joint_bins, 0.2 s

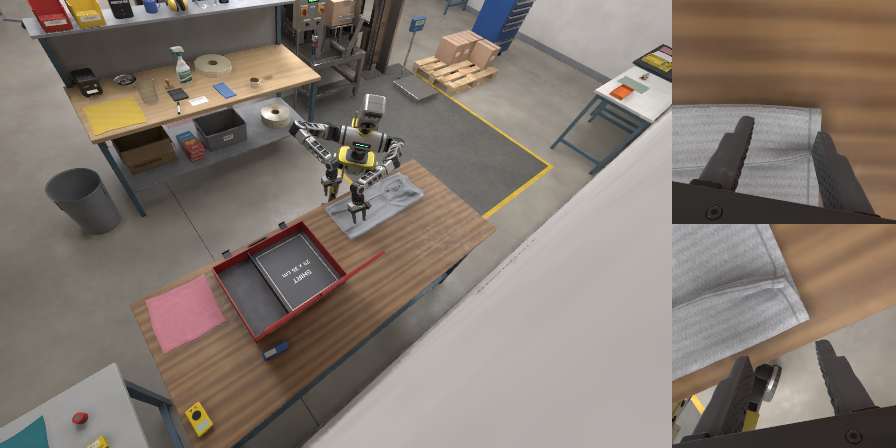R joints 125 36 -119 102 -65 71 25, 452 -132 141, 9 10 -99, 54 -84 -3, 51. L joints 111 -6 -124 42 -71 82 75, 614 58 141, 26 27 -93, 55 -83 -9, 48. Torso joints 326. Base. Camera 1702 -109 1512, -60 2 -80, -14 98 13

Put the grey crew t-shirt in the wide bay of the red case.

118 125 126 128 120 119 119 118 117 124 128 121 122 124 142 111 128 128 128 128
